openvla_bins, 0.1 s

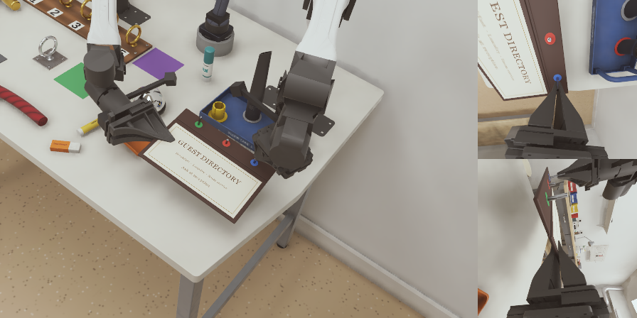R -139 -41 1044, 64 71 -30, 23 -55 -81, 4. L 39 -9 1030, -21 56 80, 79 -38 47, 4. Camera 884, 13 -64 -75

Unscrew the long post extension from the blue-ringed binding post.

128 128 127 127 129 128 0 128 127 126 137 103 91 0
